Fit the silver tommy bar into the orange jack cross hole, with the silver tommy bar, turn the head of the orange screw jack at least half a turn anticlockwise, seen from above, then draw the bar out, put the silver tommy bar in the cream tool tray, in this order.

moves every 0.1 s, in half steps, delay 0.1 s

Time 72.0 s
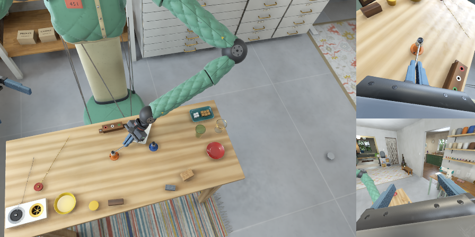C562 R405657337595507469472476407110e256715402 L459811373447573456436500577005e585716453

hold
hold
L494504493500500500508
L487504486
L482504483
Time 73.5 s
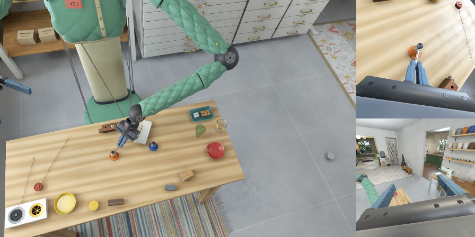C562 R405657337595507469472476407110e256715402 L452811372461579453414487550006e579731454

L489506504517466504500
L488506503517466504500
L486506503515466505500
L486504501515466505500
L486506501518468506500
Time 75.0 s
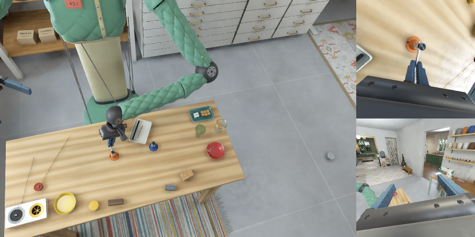C562 R405657337595507469472476407110e257715401 L440812372480593470418467453006e559754451

L490506490513468514500
L489506488514468516500
L491504488512468516500
L493502485512468516500
L493502485510468516500
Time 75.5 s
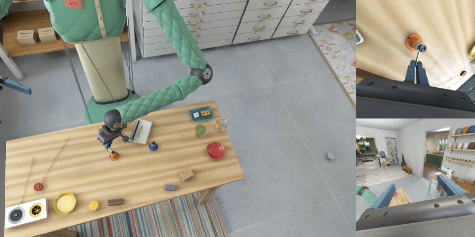C562 R405657337595507469472476407110e257715401 L437812369476594475441465428006e554760453

L495502485510468516500
L495500487508468517500
L495500485506466517500
L497500484504466518500
L499500484504468518500
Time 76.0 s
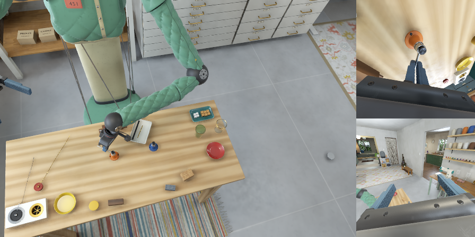C562 R405657337595507469472476407110e257715401 L435812366469591472471464411006e550767458

L499500484502468518500
L500500482502466518500
L501500484499466516500
L503500483497466517500
L503502483495466515500
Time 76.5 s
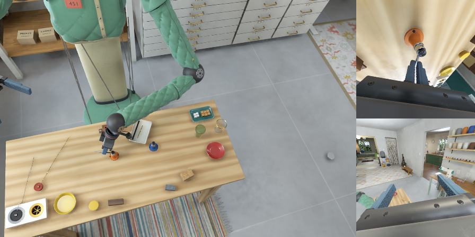C562 R405657337595507469472476407110e257715401 L435811362465586463505463407006e546774465

L504502483495466515500
L506502482495466513500
L506502482495464513500
L507502484492464512500
L509502484491464508500
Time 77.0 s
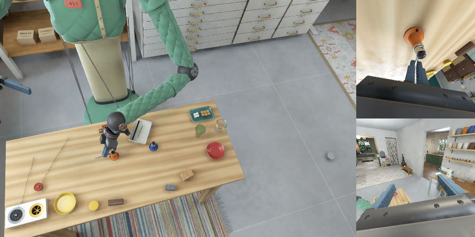C562 R405657337595507469472476407110e257715401 L436811357469580449539462416006e539782475

L511502483491464506500
L509502486491464506500
L512502487491464506500
L512502487493464504500
L512504487494468501500
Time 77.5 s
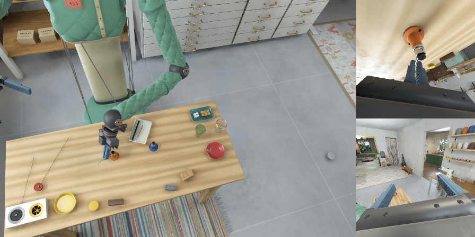C562 R405657337595507469472476407110e257715401 L438811354485575436566459437006e526791483

L510504490494472499500
L509504494496480499500
L507504494498486498500
hold
hold
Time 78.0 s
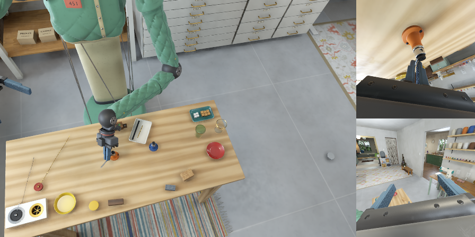C562 R405657337595507469472476407110e257715401 L440811353497573432575457450006e518795485

hold
L499502494500500500490
L493502487
L488504480
L487504476
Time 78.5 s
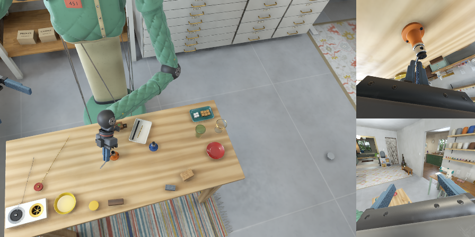C562 R405657337595507469472476407110e257715401 L438811350497573432575457450005e516795483

L486502472
L486500472
L490488482
L501472494
L519458512498496500500
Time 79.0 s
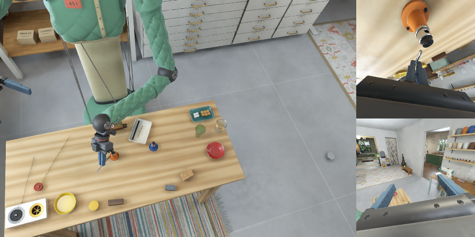C562 R405657337595507469472476407110e257715401 L435808345497573432575457450005e513795478

L537454531498490500500
L552460550497488503500
L562468560497488505500
L567480565497488505500
L568488567499488506500
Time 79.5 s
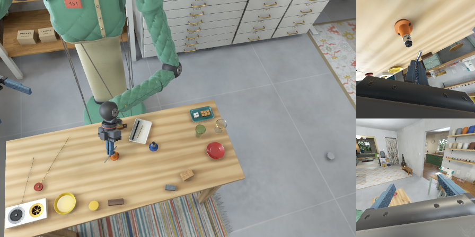C562 R405656337595507469472476407110e257715401 L448797359501571430581458459005e521795491

L568496569500488510500
L568500567503486514500
L570508569508486517500e543486585
L568514569510486518500
L566522568512486520500
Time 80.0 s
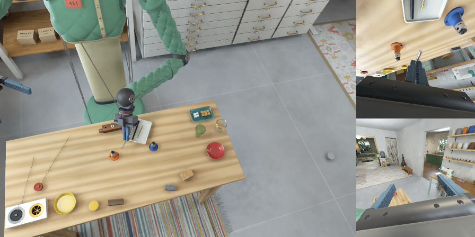C562 R405657337595507469472476407110e257716401 L466797377500574433590471468005e533792513

L565530566513486524500
L562542562514486526500
L557554555511488524500
L544560542509490521500
L531562530506492517500
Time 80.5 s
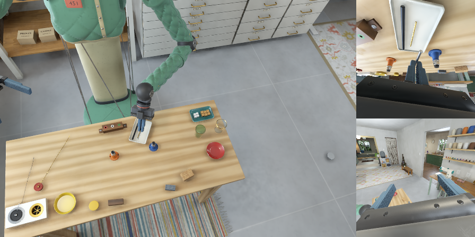C562 R405656337595507469472476407110e257716401 L481808393491580441597494477005e542786534

L520556516504496511500
L510546508
L504530501
L504520501
L502510500
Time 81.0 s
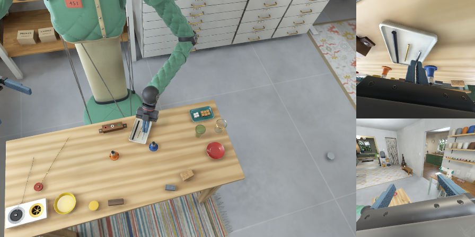C562 R405657337595507469472476407110e257716401 L484818396488581442598499479005e542784539

L502506500
hold
hold
L500510500500500502500
L498518502
L498518502
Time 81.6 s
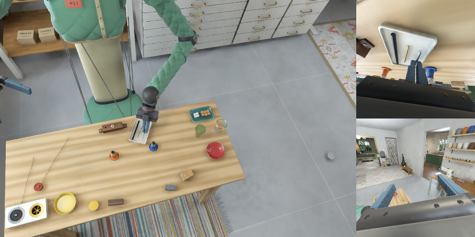C562 R405657337595507469472476407110e257716401 L483819396488581442598500479005e542784540

L500514502500500500515
L502510500500500500508
hold
hold
hold
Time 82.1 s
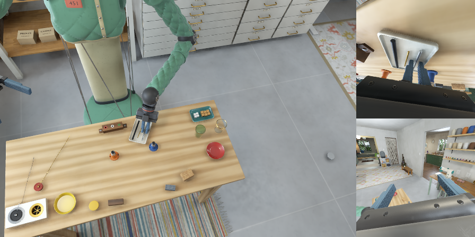C562 R405657337595507469472476407110e257716401 L483821396488581442598500479013e541785540

hold
L502492500
L502478502
L505462503
L505448505500500502511
L504432511
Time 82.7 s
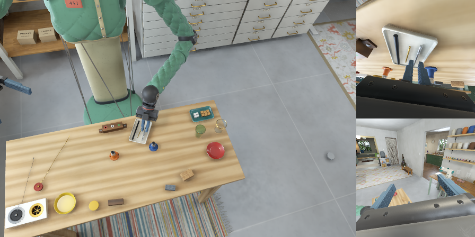C562 R405657337595507469472476407110e257716401 L483814397487581442598500479013e544783540

L506422517500500500538
L507418521
L507422523500500500528
L507428521
L506440517
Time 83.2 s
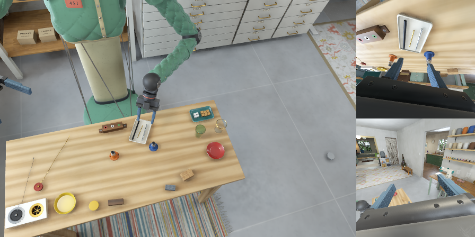C562 R405657337595507469472476407110e257716401 L484793403487581442598500479072e550779540

L506458509
L503474505
L502488502
hold
hold
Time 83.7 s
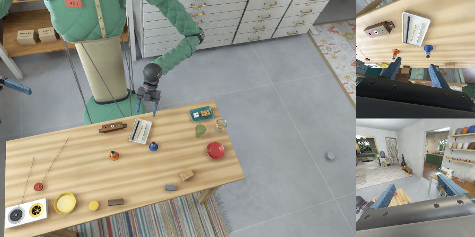C562 R405657337595507469472476407110e257716401 L485784405487581442598500479072e552778538

hold
hold
hold
hold
hold
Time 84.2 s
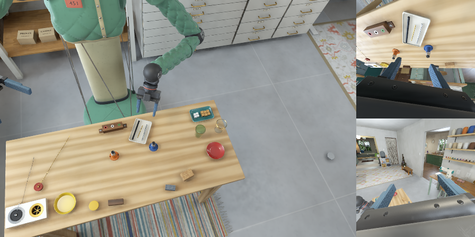C562 R405657337595507469472476407110e257716401 L485784405487581442598500479072e552778538

hold
hold
hold
hold
hold
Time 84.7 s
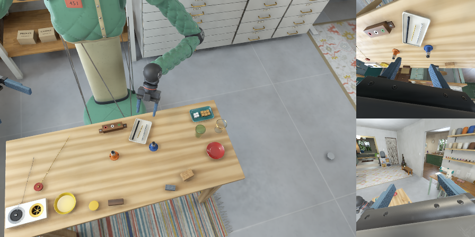C562 R405657337595507469472476407110e257716401 L485784405487581442598500479072e552778538

done
